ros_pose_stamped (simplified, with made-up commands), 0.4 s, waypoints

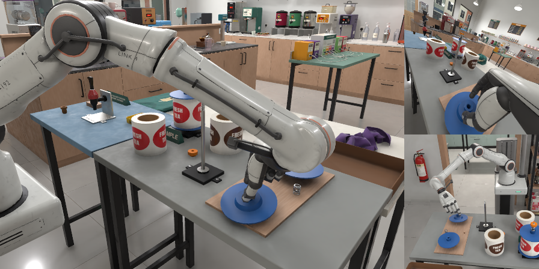R 536 -392 83, 2 34 -94, 84 50 20, 24, tips 21 34 176, 22 98 178, 9 62 106, -14 57 94, -30 56 84. Camera -44 -753 507, 69 62 -38, 67 -75 0
pose: {position: {x: 0.5363, y: -0.3917, z: 0.0830}, orientation: {x: -0.472, y: -0.864, z: -0.157, w: 0.072}}
gripper: {position: 0.0243}
thumb: {thumb_x: 0.0215, thumb_y: 0.0344, thumb_z: 0.1761}
index: {index_x: 0.0218, index_y: 0.0983, index_z: 0.1779}
middle: {middle_x: 0.0089, middle_y: 0.0617, middle_z: 0.1059}
ring: {ring_x: -0.0142, ring_y: 0.0568, ring_z: 0.0938}
little: {little_x: -0.0301, little_y: 0.0556, little_z: 0.0843}

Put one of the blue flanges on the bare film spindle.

pose: {position: {x: 0.5420, y: -0.3920, z: 0.0650}, orientation: {x: -0.472, y: -0.864, z: -0.157, w: 0.072}}
gripper: {position: 0.0000}
thumb: {thumb_x: 0.0215, thumb_y: 0.0447, thumb_z: 0.1762}
index: {index_x: 0.0217, index_y: 0.0870, index_z: 0.1779}
middle: {middle_x: 0.0084, middle_y: 0.0619, middle_z: 0.1055}
ring: {ring_x: -0.0143, ring_y: 0.0568, ring_z: 0.0941}
little: {little_x: -0.0300, little_y: 0.0553, little_z: 0.0836}
